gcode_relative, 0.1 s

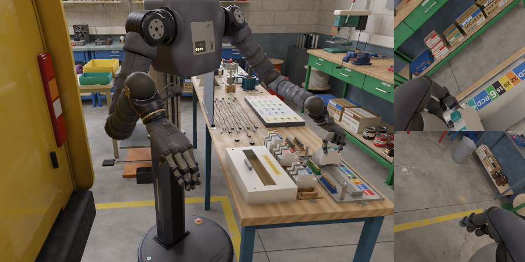R 428 -436 283, 0 0 -100, 100 0 0, 96, tips 15 -12 123, 21 106 124, 4 106 125, -13 107 122, -28 104 102. L 560 307 99, -1 1 -100, -67 -75 0, 24, tips 15 -20 124, 15 -73 125, 6 -45 63, -10 -41 57, -22 -41 51. Base. Camera 870 -843 664, -62 67 -41, 73 68 0

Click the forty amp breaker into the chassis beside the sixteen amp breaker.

T2 G91 G1 X1.7 Y2.9 Z-4.8 A0.0 B0.0 C0.0 S8.5
